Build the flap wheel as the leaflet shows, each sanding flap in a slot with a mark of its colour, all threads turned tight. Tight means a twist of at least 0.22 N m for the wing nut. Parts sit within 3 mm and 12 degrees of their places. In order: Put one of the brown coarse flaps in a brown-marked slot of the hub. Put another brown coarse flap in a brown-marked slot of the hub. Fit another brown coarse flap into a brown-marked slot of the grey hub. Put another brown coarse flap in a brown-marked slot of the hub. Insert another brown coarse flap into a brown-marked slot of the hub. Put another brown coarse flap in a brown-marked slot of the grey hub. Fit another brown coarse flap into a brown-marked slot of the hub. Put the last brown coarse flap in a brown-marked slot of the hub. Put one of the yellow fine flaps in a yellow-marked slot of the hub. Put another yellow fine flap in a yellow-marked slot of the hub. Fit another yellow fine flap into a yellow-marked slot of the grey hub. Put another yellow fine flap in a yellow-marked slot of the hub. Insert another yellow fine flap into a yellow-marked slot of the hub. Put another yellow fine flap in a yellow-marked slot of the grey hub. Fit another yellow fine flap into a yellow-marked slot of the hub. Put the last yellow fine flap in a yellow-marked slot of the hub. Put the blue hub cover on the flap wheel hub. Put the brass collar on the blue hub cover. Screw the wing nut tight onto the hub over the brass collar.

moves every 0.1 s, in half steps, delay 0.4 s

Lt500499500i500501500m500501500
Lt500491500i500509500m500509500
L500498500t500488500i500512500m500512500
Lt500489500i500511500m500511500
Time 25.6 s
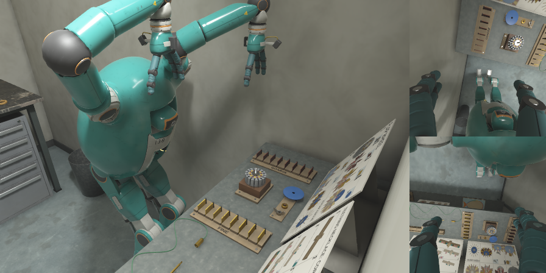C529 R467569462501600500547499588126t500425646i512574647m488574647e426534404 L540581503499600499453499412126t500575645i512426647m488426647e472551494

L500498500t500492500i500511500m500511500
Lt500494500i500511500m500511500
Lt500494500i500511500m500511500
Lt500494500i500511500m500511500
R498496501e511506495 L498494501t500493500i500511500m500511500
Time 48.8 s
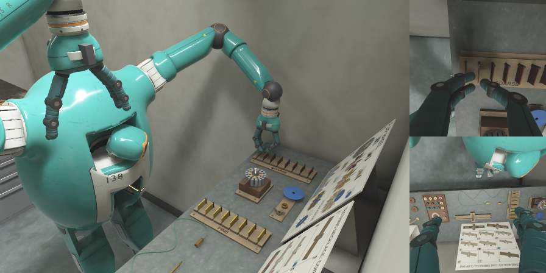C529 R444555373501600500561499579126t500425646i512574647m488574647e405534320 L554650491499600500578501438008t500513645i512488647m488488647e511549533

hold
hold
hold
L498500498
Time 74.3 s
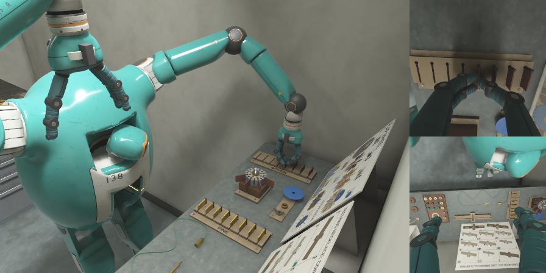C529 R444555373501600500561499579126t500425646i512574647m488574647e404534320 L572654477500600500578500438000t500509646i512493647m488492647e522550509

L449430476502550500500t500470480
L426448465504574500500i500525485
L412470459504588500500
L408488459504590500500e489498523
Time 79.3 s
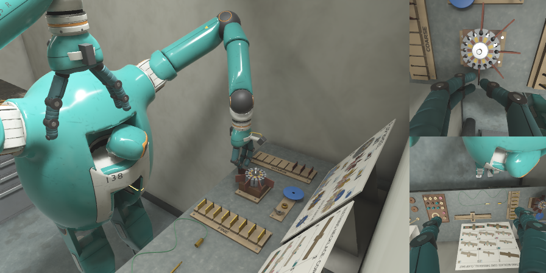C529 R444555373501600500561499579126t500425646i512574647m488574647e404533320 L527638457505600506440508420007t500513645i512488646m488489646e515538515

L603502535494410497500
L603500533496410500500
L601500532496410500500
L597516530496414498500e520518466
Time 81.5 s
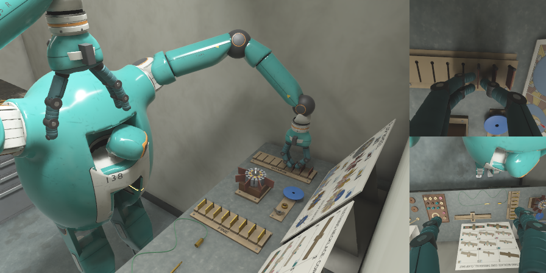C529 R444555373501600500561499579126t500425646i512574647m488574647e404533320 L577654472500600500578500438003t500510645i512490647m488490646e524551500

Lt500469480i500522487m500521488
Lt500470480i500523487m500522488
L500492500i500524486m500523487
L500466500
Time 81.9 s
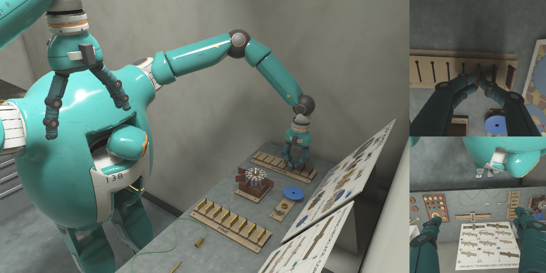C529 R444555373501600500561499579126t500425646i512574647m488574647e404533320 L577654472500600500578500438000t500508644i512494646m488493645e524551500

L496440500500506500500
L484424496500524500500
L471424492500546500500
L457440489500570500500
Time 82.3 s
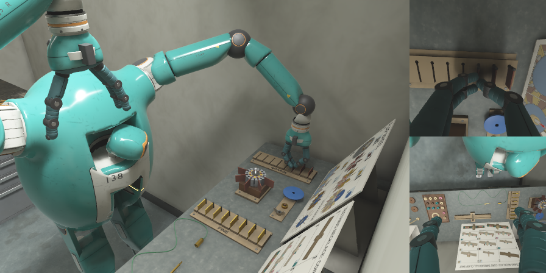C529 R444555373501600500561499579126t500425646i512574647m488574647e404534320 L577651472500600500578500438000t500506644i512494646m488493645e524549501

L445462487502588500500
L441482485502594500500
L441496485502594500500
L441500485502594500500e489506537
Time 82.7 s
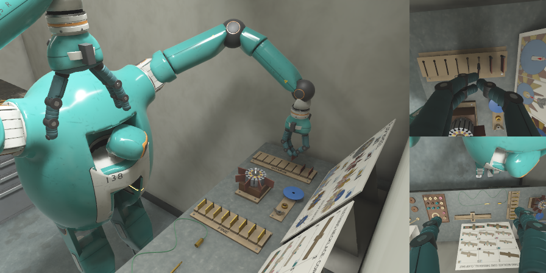C529 R444555373501600500561499579126t500425646i512574647m488574647e404533320 L573637471501600500561499421000t500506644i512494646m488493645e519541509

L441500485504596498500
L441500485504596498500
L441500485504596500500
L441502485504594500500
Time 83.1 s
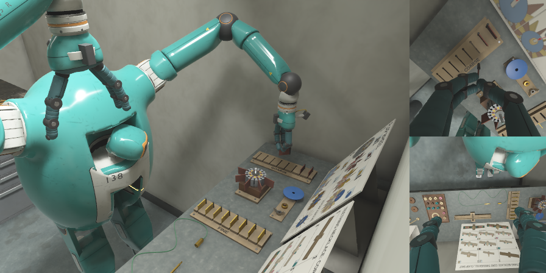C529 R444555373501600501561499579126t500425646i512574647m488574647e404534320 L561634468503600500496501400000t500506644i512494646m488493645e515540518

L443502485504592500500
L447500488506586501500
L453502488506574501500
L465508490504554500500e503506504
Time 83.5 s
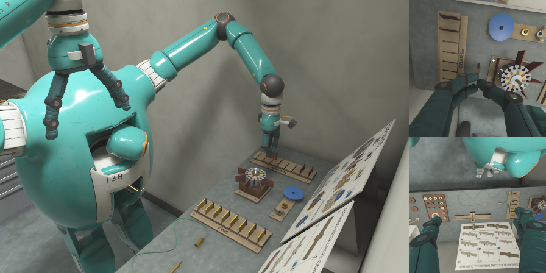C529 R444555373501600500561499579126t500425646i512574647m488574647e404534320 L548634465505600501432504427000t500506644i512494646m488493645e513540523

L479512493502536500500e502506500
L490514499500516500500
L498512500
hold
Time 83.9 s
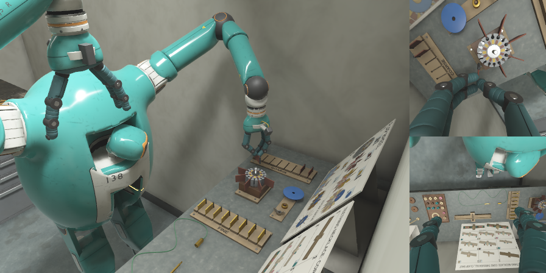C529 R444555373501600500561499579126t500425646i512574647m488574647e404533320 L536634462507600501402507482000t500506644i512494646m488493645e513541524

hold
L500500500500500500500
hold
hold
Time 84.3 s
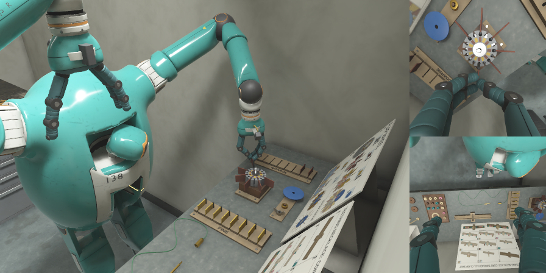C529 R444555373501600500561499579126t500425646i512574647m488574647e404534320 L535637462507600501401507489000t500506644i512494646m488493645e513541523

hold
L502504500500500504500
L502506500499500506500
L502508500
L500508500
L500510500
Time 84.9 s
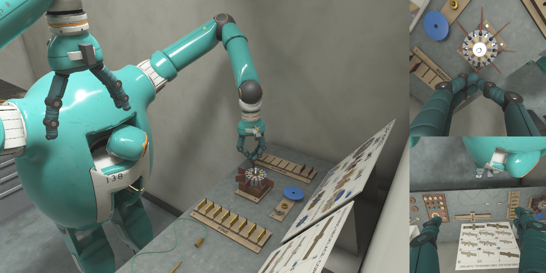C529 R444555373501600500561499579126t500425646i512574647m488574647e404534320 L535637462507600501401507489000t500506644i512494646m488493645e513541523

L500510500
L500512500
L500512500
L500512500
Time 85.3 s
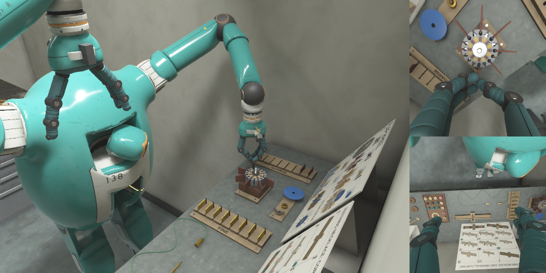C529 R444555373501600500561499579126t500425646i512574647m488574647e404534320 L535639462505600500401505489000t500506644i512494646m488493645e514541522

L500512500
L500512500
L500510500
L500510500t500472481i500525485
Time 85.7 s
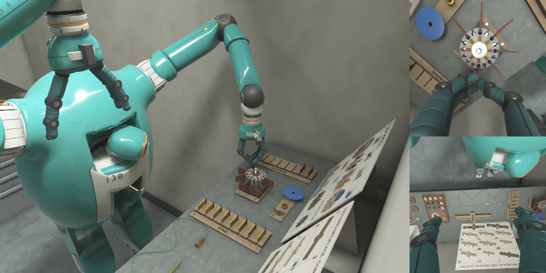C529 R444555373501600500561499579126t500425646i512574647m488574647e404534320 L535641461505600500401505489000t500506644i512494646m488493645e515541520

hold
L500504500
hold
L500500500
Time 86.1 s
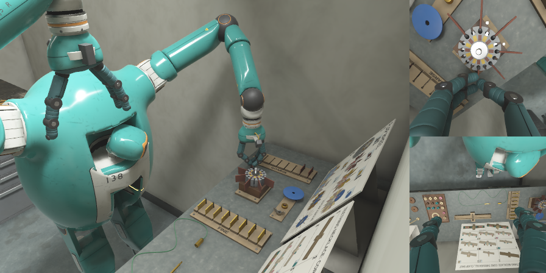C529 R444555373501600500561499579126t500425646i512574647m488574647e404534320 L535643461505600500401505489000t500506644i512494646m488493645e515541519

Lt500477486i500520489m500519491
Lt500491496i500508497m500507497
Lt500501500i500499500m500499500
Lt500502500i500498500m500498500
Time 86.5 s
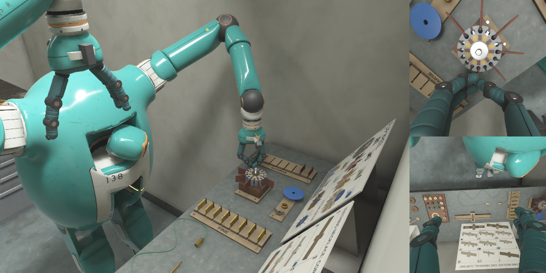C529 R444555373501600500561499579126t500425646i512574647m488574647e404534320 L535644461505600500401505489000t500506644i512494646m488493645e515541519

Lt500502500i500497500m500497500
hold
hold
Lt500501500i500498500
L500498500t500502500
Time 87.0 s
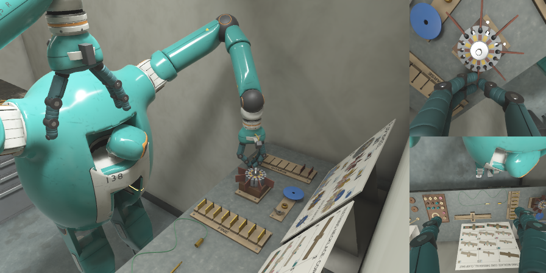C529 R444555373501600500561499579126t500425646i512574647m488574647e404534320 L535644461505600500401505489001t500509645i512491647m488491646e515541519

L500480500t500503501m500499501
L502462500500498500500i500499500
L512466501500482500500
L526484503498462500500t500501500m500499500
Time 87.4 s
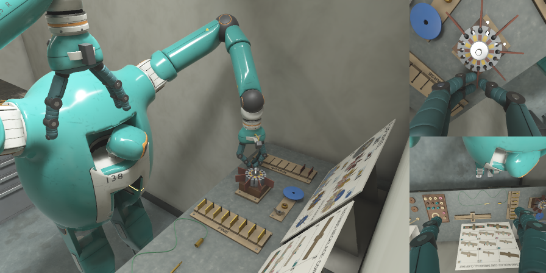C529 R444555373501600500561499579126t500425646i512574647m488574647e404534320 L535644461505600501401505489005t500511645i512489647m488489646e515541519

L546496506498436502500t500501500
L562500507496416502500
L568500508496406500500e511498479
L565500510498406500500e511500477
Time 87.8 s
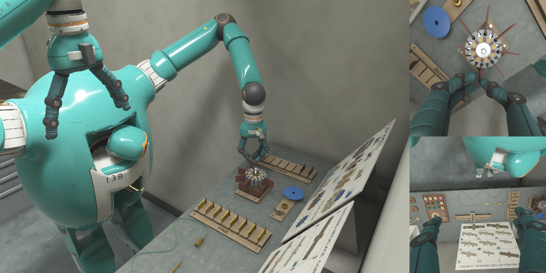C529 R444555373501600500561499579126t500425646i512574647m488574647e404534320 L538638462505600500403505476007t500512645i512488647m488488647e514540522

L565500510498406500500e510500469
L568498508498404500500e510500469
L568496506498404498500
L568500508498404500500
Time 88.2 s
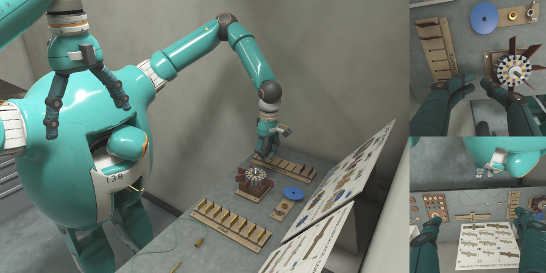C529 R444555373501600500561499579126t500425646i512574647m488574647e405534320 L553638464502600500445502416008t500513645i512488647m488488647e516540517

L567502510500404500500
L568500508500406500500
L562506507500412498500
L554518506500422498500
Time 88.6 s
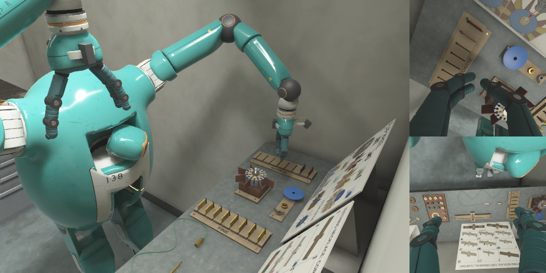C529 R444555373501600500561499579126t500425646i512574647m488574647e404534320 L568638465501600500513500401008t500513645i512488647m488488647e519540509

L542538505500440498500
L530552504500460498500e517546478
L514538504498480498500
L504514502498492500500
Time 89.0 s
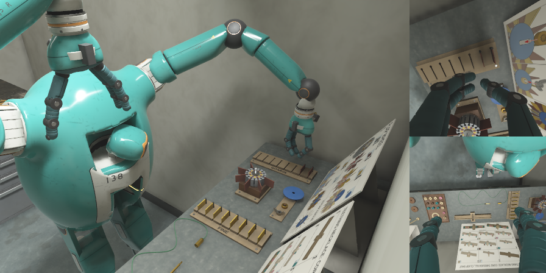C529 R444555373501600500561499579126t500425646i512574647m488574647e404534320 L579640467500600500564500424008t500513645i512488647m488488647e522544499

hold
hold
L500500500
hold
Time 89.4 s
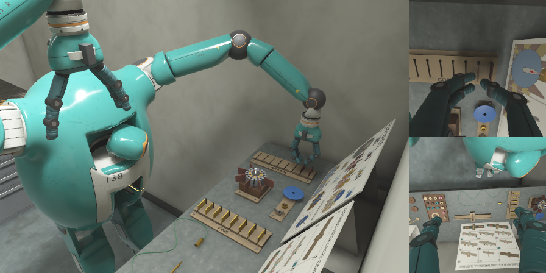C529 R444555373501600500561499579126t500425646i512574647m488574647e404533320 L583647468500600500578500438008t500513645i512488647m488488647e525551496

hold
hold
L498478502
L493456505502500500500
L480438516
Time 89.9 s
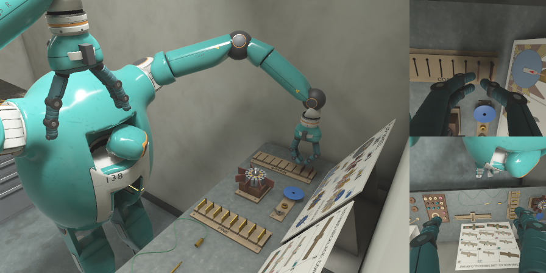C529 R444555373501600500561499579126t500425646i512574647m488574647e404533320 L583647468500600500578500438008t500513645i512488647m488488647e525551496

L465430526
L451428540
L440438549
L433454550e455492605
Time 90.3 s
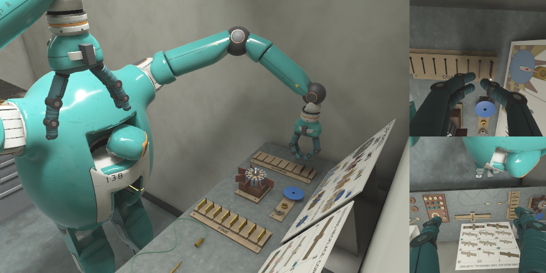C529 R444555373501600500561499579126t500425646i512574647m488574647e404533320 L581639469500600501578500438008t500513645i512488647m488488647e523545499

L436466549
L449480540
L460488527500500502500
L478496513
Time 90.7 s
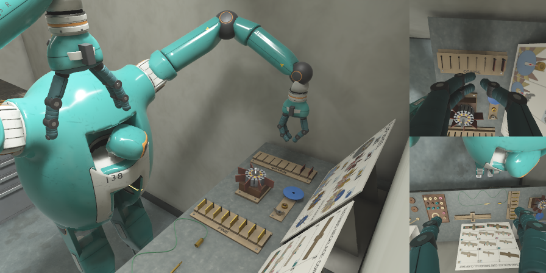C529 R444555373501600501561499579126t500425646i512574647m488574647e404533320 L569625479501600500578500438008t500513645i512488647m488488647e513538520

hold
hold
hold
hold
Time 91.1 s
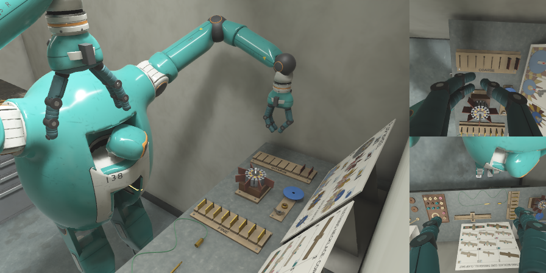C529 R444555373501600501561499579126t500425646i512574647m488574647e404534320 L560622485500600500578500438008t500513645i512488647m488488647e508545535

L502498502
L503498506
L505496509500498498500
L508494513498496498500
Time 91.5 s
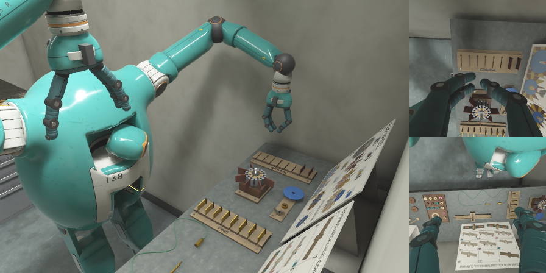C529 R444555373501600500561499579126t500425646i512574647m488574647e404533320 L560622485500600501578500438008t500513645i512488647m488488647e508545535

L510494515498494498500
L512496520500494498500
L512496518498494498500
L510498515498496498500e500528516
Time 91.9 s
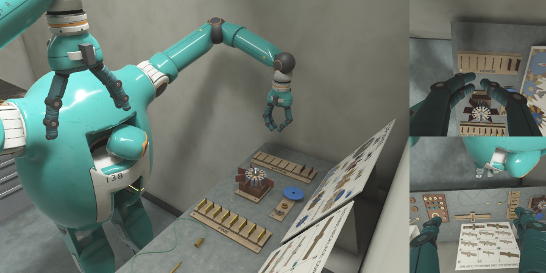C529 R444555373501600500561499579126t500425646i512574647m488574647e404533320 L562621487501600500579499439008t500513645i512488647m488488647e507547537

L510502513498496500500e504534517
L511506509498496500500e509538511
L512506499498496500500e511540507
L511508495500498502500e516540500
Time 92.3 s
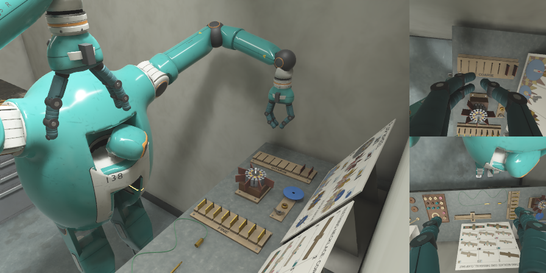C529 R444555373501600500561499579126t500425646i512574647m488574647e404534320 L564620491503600499581497442008t500513645i512488647m488488647e507551540

L510510487e519538494
L511510479500502502500e519538492
L509510475500504502500e524534487
Re502500500 L510508471500504502500e522530481
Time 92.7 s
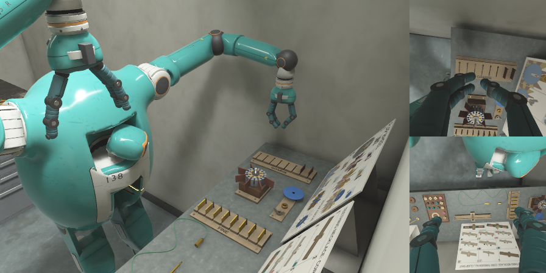C529 R444555373501600500561499579126t500425646i512574647m488574647e404533320 L567622491502600498583497444008t500513645i512488647m488488647e509560542

L508506467502506502500e525524475
L508502467502506500500e523522477
L508500469502506500500e521518476
L505500472502504500500e517514480
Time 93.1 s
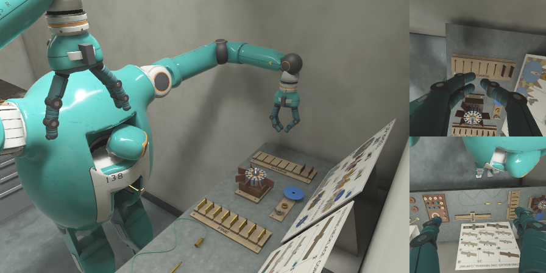C529 R444555373501600500561499579126t500425646i512574647m488574647e404534320 L569624487500600498582498443008t500513645i512488647m488488647e514567539

L505498476502504498500e514506482
L502500482
L501500488500502500500
hold
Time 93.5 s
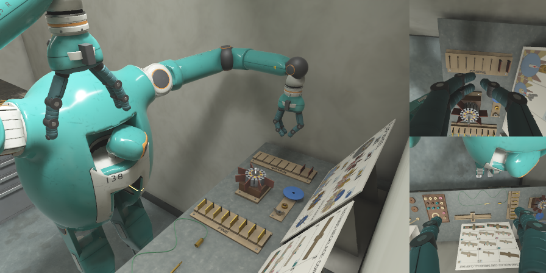C529 R444554373501600500561499579126t500425646i512574647m488574647e404533321 L570624480500600499579500439008t500513645i512488647m488488647e518571534

hold
hold
hold
L507510493
